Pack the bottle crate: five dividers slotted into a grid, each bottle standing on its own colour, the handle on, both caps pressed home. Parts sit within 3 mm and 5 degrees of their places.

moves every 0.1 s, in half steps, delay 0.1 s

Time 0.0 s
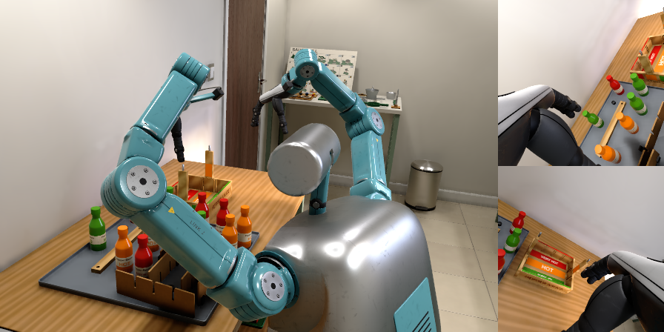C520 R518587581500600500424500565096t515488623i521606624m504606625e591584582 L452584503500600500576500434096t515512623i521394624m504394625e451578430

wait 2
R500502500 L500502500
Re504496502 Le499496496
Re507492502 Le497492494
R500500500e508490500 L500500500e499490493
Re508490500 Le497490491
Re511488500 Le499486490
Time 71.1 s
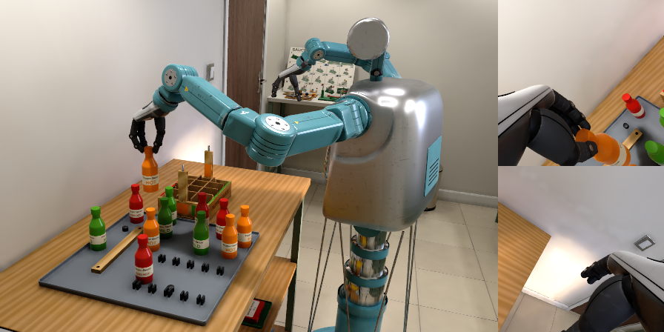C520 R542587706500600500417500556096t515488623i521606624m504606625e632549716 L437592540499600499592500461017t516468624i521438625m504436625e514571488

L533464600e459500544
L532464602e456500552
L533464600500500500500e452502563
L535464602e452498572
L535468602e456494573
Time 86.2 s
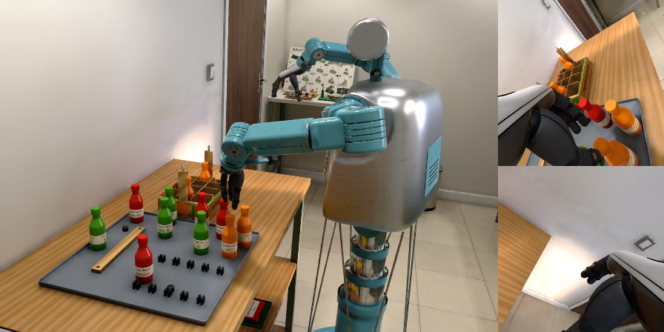C520 R542587706500600500417500556096t515488623i521606624m504606625e632549716 L492624524500600500529500404036t515479625i522428625m504428626e558559470

L500556497t500494500i500505500m500506500
L499550499t500494500m500506500
L500530500t500495500i500505500m500506500
L500510500t500495500i500505500m500506500
Lt500495500i500505500m500506500
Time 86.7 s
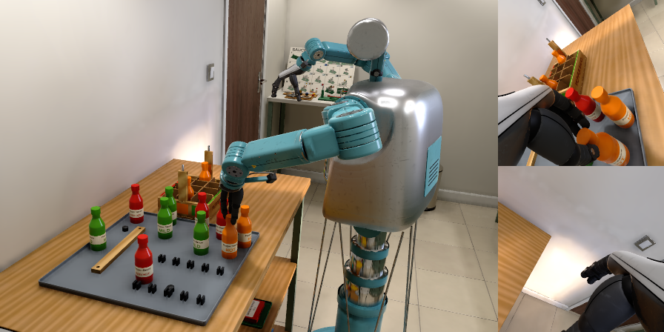C520 R542587706500600500417500556096t515488623i521606624m504606625e632549716 L492636524500600500528500404023t516472625i522434625m504435626e555561470

L500500500t500498500i500505500m500501499
Lt500496499i499502500m501503499
Lt500489497i499505498m501505498
Lt501483494i499509496m501507497
Lt501486496i500508497m500506498
hold
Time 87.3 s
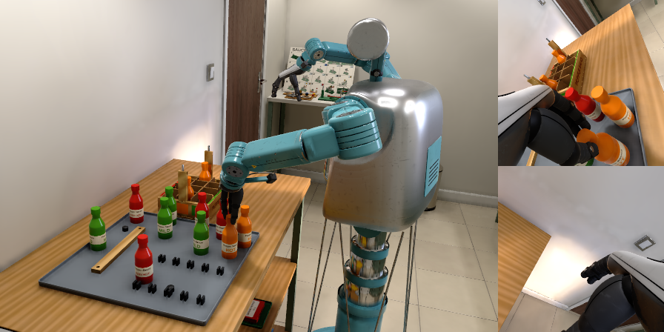C520 R542587706500600500417500556096t515488623i521606624m504606625e632549716 L492636523500600500529500404017t516470624i521437625m504438626e555561470

hold
L501476501i499507498
L500448503
L497420508
L492402515500498500500t500486496i499508498
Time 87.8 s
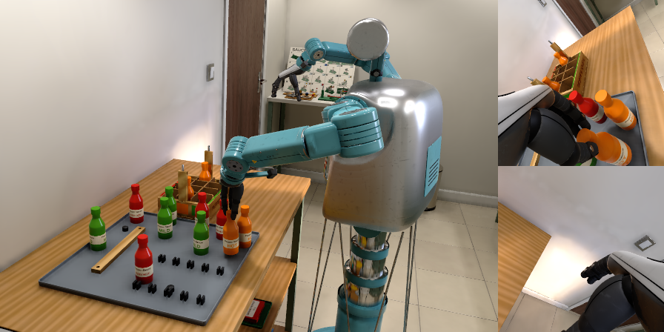C520 R542587706500600500417500556096t515488623i521606624m504606625e632549716 L492629524500600500529500404017t516470624i521437625m504438626e557559470

L488396525t501485495i500509497m501507497
L483400538500498500500t501483495i500510497
L478410553500496500500t501482494i499511496
L472420567
L466438581501496499500
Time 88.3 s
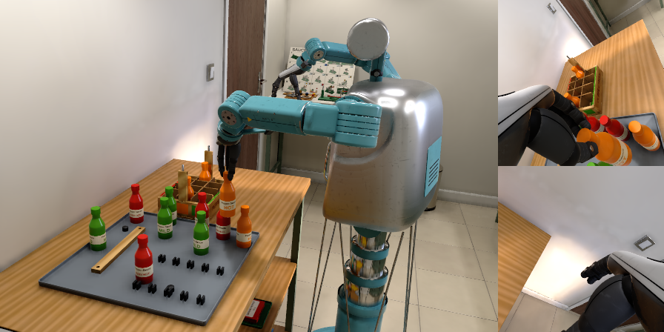C520 R542587706500600500417500556096t515488623i521606624m504606625e631549716 L488603534499600499531499405017t516469624i521438625m504438626e550556472

L461454591501494499500
L458470596500492500500
L458482599
L458492602501494501500
L457496603501492501500e378586578
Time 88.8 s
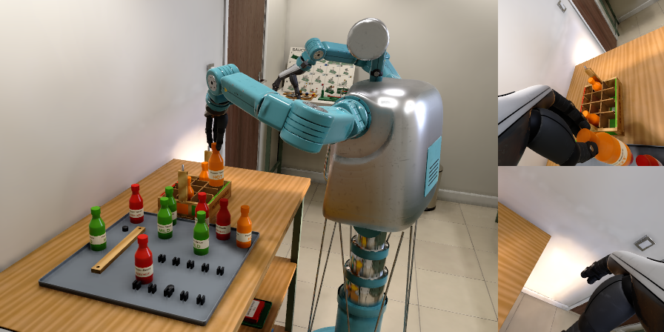C520 R542587706500600500417500556096t515488623i521606624m504606625e631549716 L479594556501600499535498406017t516469624i521438625m504438626e528561479

L457498603501492501500
L458498605501494501500
L460504603500494500500
L458508602500494500500
L458518599500494500500
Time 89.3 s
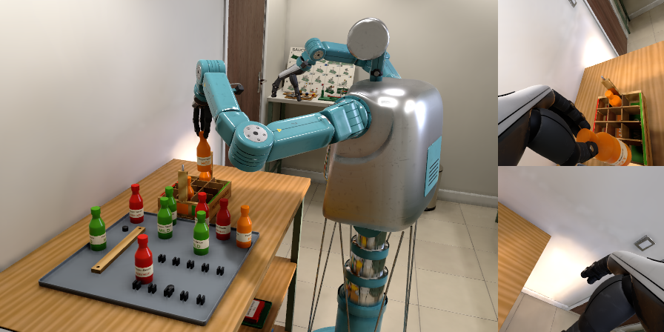C520 R542587706500600500417500556096t515488623i521606624m504606625e631549716 L468594583501600499541499409017t516469624i521438625m504438626e501580504

L461532593500494503500
L472560570500496503500
L483582540
L492584515
L497568503
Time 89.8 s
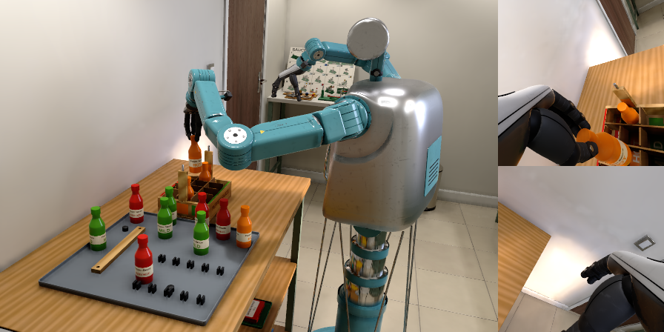C520 R542587706500600500417500556096t515488623i521606624m504606625e632549716 L459606604502600499545498411017t516469624i521438625m504438626e494588522

L500538500
hold
hold
hold
L501514499500500503500
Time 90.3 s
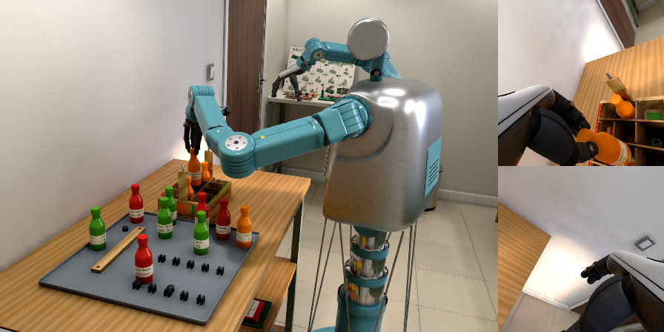C520 R542587706500600500417500556096t515488623i521606624m504606625e632549716 L459615604501600499545499411017t516469624i521438625m504438626e495591521

L503532500500500506500
L500550500
L500560500
L500564500e509516489
L501560499
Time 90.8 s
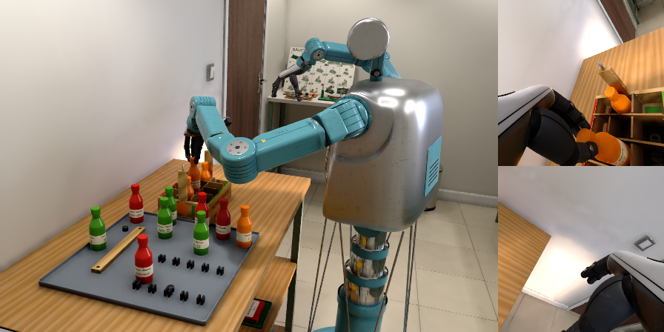C520 R542587706500600500417500556096t515488623i521606624m504606625e632549716 L459625604498600499545500411017t516469624i521438625m504438626e497595519

L500546497
L500530500t500487496i500508497m500506497
L500516500t500495499i500503499m500502499
Lt500501500i500499500m500499500
L500502500t500501500i500499500m500499500
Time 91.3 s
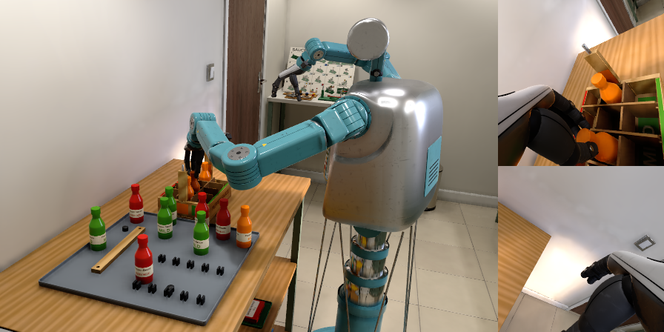C520 R542587706500600500417500556096t515488623i521606624m504606625e632549716 L459635604498600499545500411017t516470624i521437625m504438626e499598518

Lt500502500i500498500m500498500
Lt500502500i500498500m500498500
L500502500t500506500i500494500m500493500
Li500494500m500493500
Li500496500
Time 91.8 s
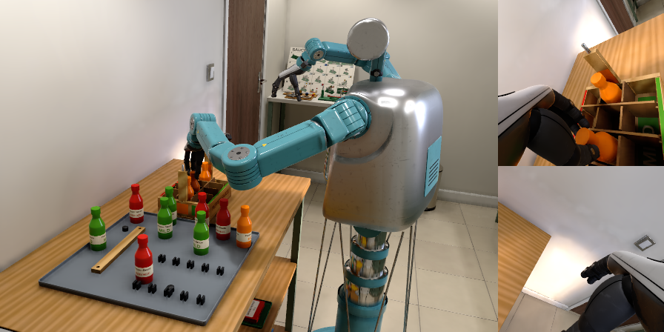C520 R542587706500600500417500556096t515488623i521606624m504606625e632549716 L459636604498600499545500411028t516475624i521432625m504432626e499598518

L500496500m500498500
L500482500
L500462497t500502500i500498500m500499499
L503440486
L507426472m500499500
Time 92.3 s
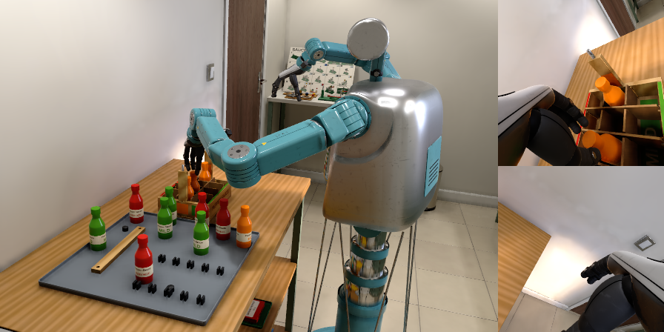C520 R542587706500600500417500556096t515488623i521606624m504606625e632549716 L459628603498600499545500411035t516478624i521428625m504428625e498595517

L515430448
L520444427
L523462410500500497500
L523476405
L525490403500500497500
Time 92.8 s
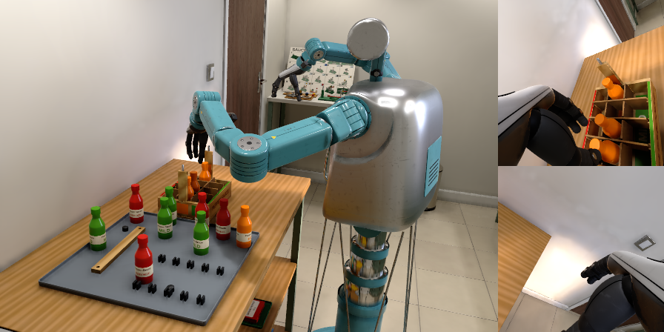C520 R542587706500600500417500556096t515488623i521606624m504606625e632549716 L464615584499600500545500411037t515479624i521428625m504427626e505585499

L525500403
L525516406
L521530414
L515542443500500497500
L507546469
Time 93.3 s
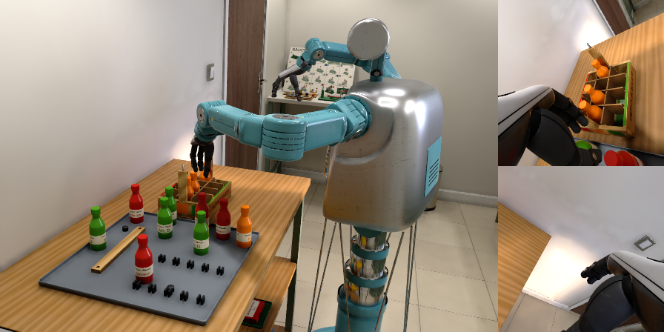C520 R542587706500600500417500556096t515488623i521606624m504606625e632549716 L470619562499600500545500411037t515479624i521428625m504427626e520568483

L502532487
hold
hold
hold
L500522503
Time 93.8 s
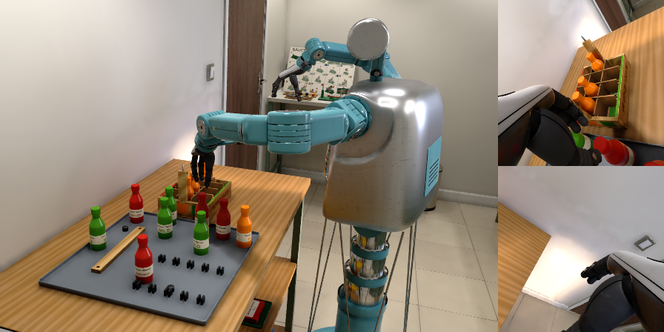C520 R542587706500600500417500556096t515488623i521606624m504606625e632549716 L470624560500600500545500411037t515479624i521428625m504427626e523564482

L498546504t500497500i500502500m500503500
L498554504t500495500i500504500m500506500
L501550501t500495500
L500530500t500495500i500504500m500506500
L500510500t499496500i500504500m500506500
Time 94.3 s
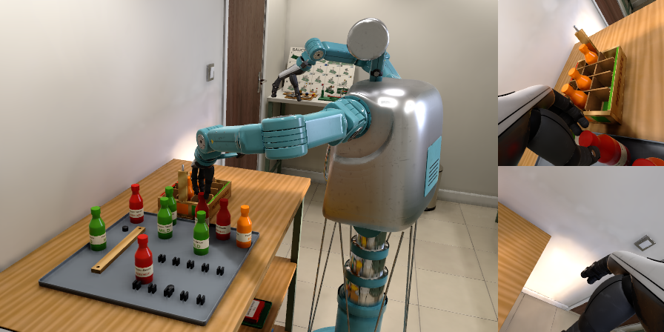C520 R542587706500600500417500556096t515488623i521606624m504606625e632549716 L470635561501600500545500411028t516474624i521431625m504433626e521567483

Lt499496500i500504500m500506500
Lt500496500i500504500m500506500
Lt500501500i500504500m500500499
Lt500501500i500504500m500500499
Li500504500
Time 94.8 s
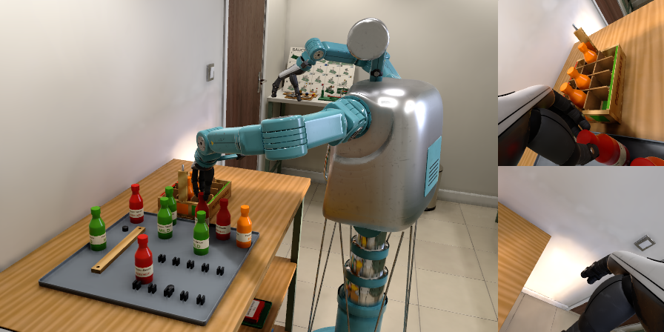C520 R542587706500600500417500556096t515488623i521606624m504606625e632549716 L470636561500600500545500411021t515473625i521437625m504437626e520568483

Lt500498500i500500501
Lt501491498i500502499m500503499
Lt501487497i500505498m500504499
L500498500t501489497
L500476500t501489497i499507498m500505498
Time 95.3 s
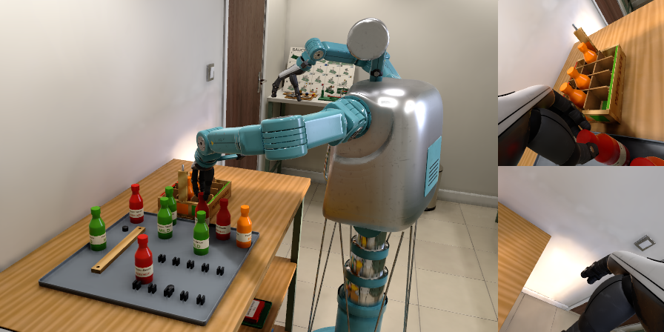C520 R542587706500600500417500556096t515488623i521606624m504606625e632549716 L470636561500600500545500411018t516470624i521438625m504437625e520568483

L500448500t501488497i499508498
L498418504t500487496i499509497m501506497
L498398510t500486496m501506498
L496390520t501484495i500510496m501507498
L493392531t501482494i500511496
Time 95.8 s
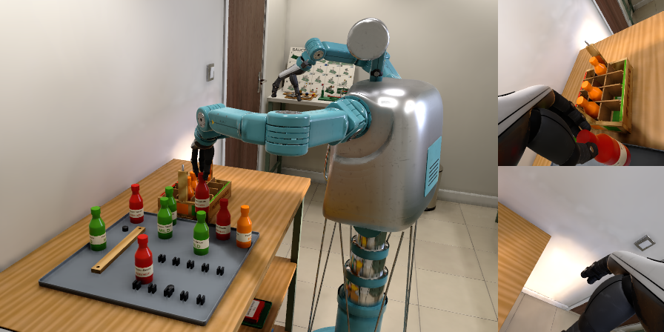C520 R542587706500600500417500556096t515488623i521606624m504606625e632549716 L470617562500600500545500411017t515470624i521439625m504438625e522565482

L488400546m500507497
L485410560e424572568
L480426579
L478442594
L478462603
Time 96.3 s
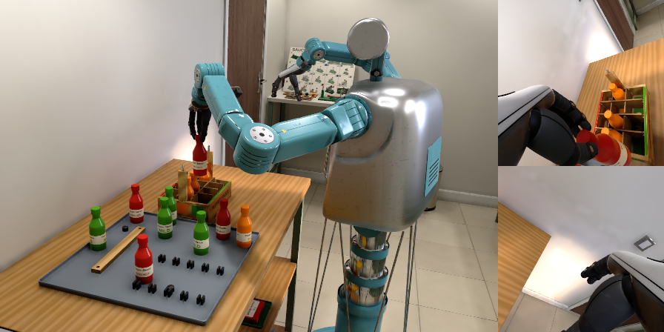C520 R542587706500600500417500556096t515488623i521606624m504606625e631549716 L465592580501600500545500411016t515470624i522439625m504438625e502581503

L476476607
L476490610
L476500610
L476510610
L475522608
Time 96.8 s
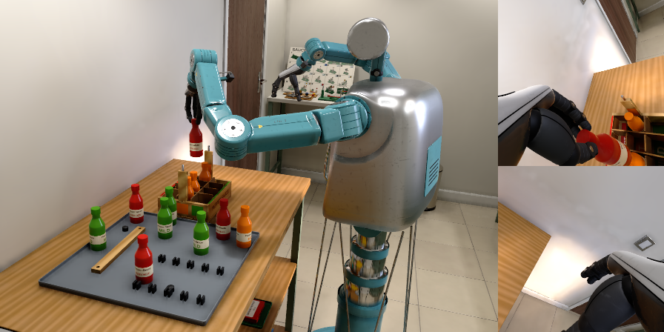C520 R542587706500600500417500556096t515488623i521606624m504606625e631549716 L459590609501600499545499411016t515470624i522439625m504438625e491582533

L476538604
L478554594
L482576574
L487592553
L492588529
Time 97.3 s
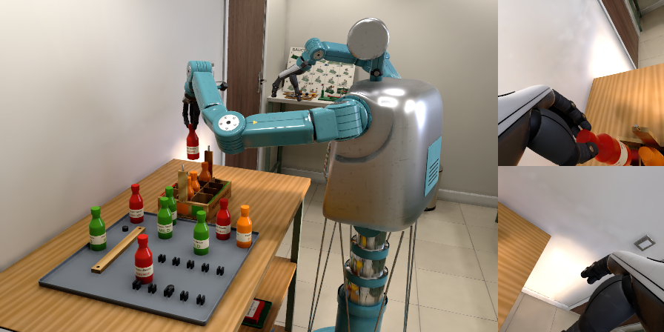C520 R542587706500600500417500556096t515488623i521606624m504606625e631549716 L455603630501600499545499411016t515470624i522439625m504438625e490585549

L495572513e506530495
L497542503
hold
hold
hold
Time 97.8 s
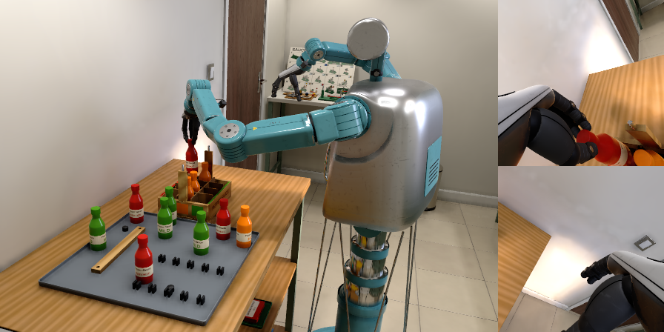C520 R542587706500600500417500556096t515488623i521606624m504606625e632549716 L454615633500600500545499411016t515470624i522439625m504438625e492591550

L503514500501500501500
L503532500501500504500
L500550500
L500560500
L500564500
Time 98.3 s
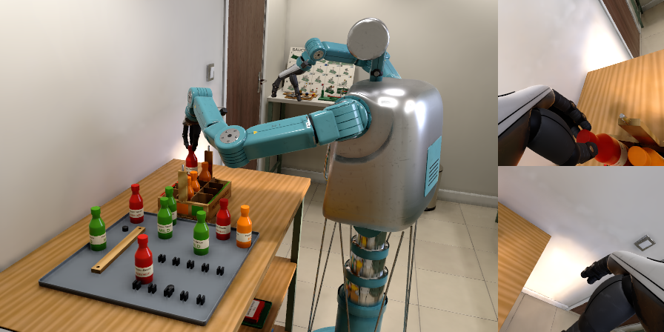C520 R542587706500600500417500556096t515488623i521606624m504606625e632549716 L454623633498600500545501411016t515470624i522439625m504438625e493594548

L501560499
L500546500
L500530500t501487496i499508497m501506497
L501516501t500496499i500503499m500502499
Lt500501500i500499500m500499500
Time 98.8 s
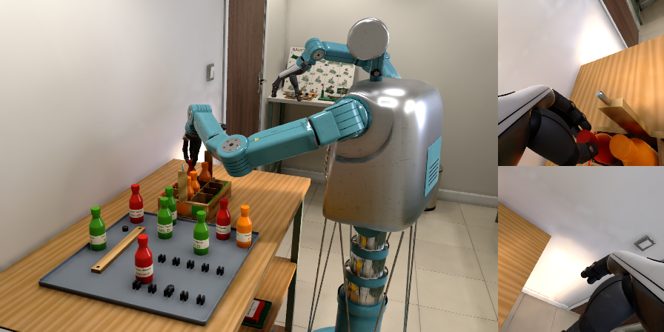C520 R542587706500600500417500556096t515488623i521606624m504606625e632549716 L454635633498600500545501411017t515471624i522439625m504438625e495601547

Lt500501500i500498500m500498500
Lt500501500i500498500m500498500
Lt500502500i500498500m500497500
Lt500505500i500494500m500493500
Lt500506500i500493500
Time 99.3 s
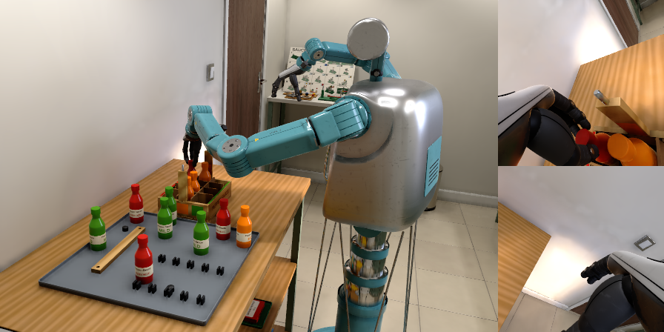C520 R542587706500600500417500556096t515488623i521606624m504606625e632549716 L454636633499600500545501411023t515473624i522436625m504435625e495601547

Lt500504500
L500498500t500501500i499497500
L500482500
L496462496500498500500t500501500i499498500m500498500
L484446474500494500500
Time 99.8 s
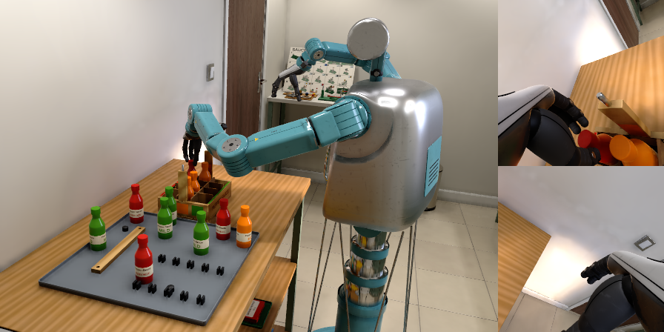C520 R542587706500600500417500556096t515488623i521606624m504606625e632549716 L454633633498600500545501411033t515477624i521429625m504429625e495601547

L469442449500488500500
L456456426500482500500
L449474413499478499500
L445490409499478499500
L444498407499478499500e503486445
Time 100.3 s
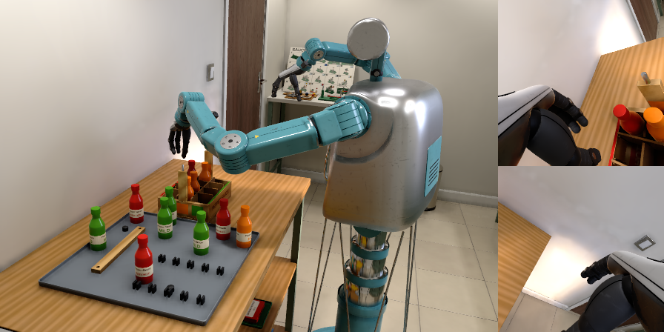C520 R542587706500600500417500556096t515488623i521606624m504606625e632549716 L444622617499600500558501418036t515478624i521428625m504427625e493595539

L444502407500478500500e505486446
L444502407500476500500
L445506409500476500500
L445508409500478500500
L444506407500478500500
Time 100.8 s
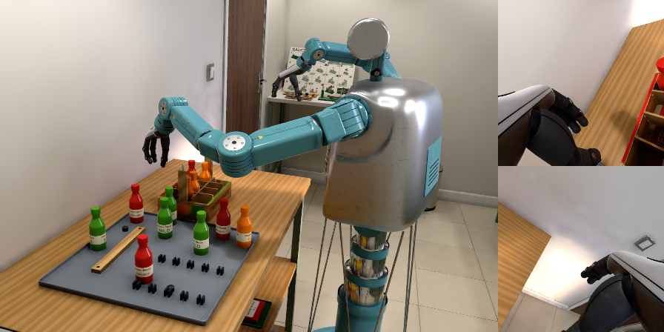C520 R542587706500600500417500556096t515488623i521606624m504606625e632549716 L428623590500600500575500434036t515478624i521428625m504427625e495592524

L445504412500478500500
L456504426500482500500
L467504444500486500500
L481502471500492500500
L493500490
